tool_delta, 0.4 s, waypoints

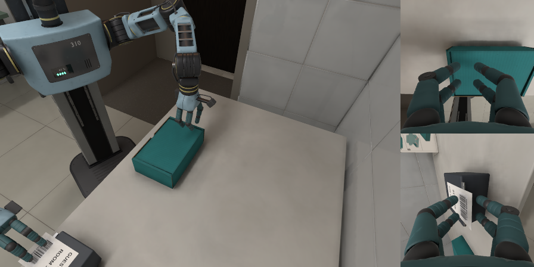R -385 607 177, 76 54 -37, -49 84 24, 30, tips 19 -23 131, 19 23 131, -19 24 131, -19 -24 131. L -17 545 580, 3 100 -1, -45 0 -89, 23, tips 18 19 131, 19 -20 131, -19 -19 131, -19 20 131. Base. Camera 684, 3 72 69, 100 -4 0

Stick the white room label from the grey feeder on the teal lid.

R500500500500500500489t500508500i500495500m500493500r500507500 L500500500t500501501i500500500m500500500r500500500 B500500500
